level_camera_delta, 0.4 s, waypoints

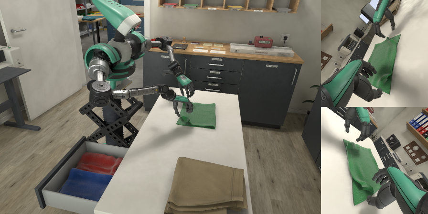R 147 669 1195, 26 96 -7, 84 -19 51, 46, tips 15 16 124, 21 78 125, 4 77 126, -13 78 122, -28 80 109. L 186 671 1438, 24 97 -7, -49 18 85, 46, tips 15 -16 124, 21 -77 125, 4 -78 125, -12 -78 121, -28 -80 109. Base. Camera 1520, 1 47 88, 100 -2 0

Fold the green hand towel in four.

R492456496500489511501t500500500i500500500m500500500r500500500l500500500 L499458506505510508499t500500500i500500500m500499500r500500500l500500500 B500500500
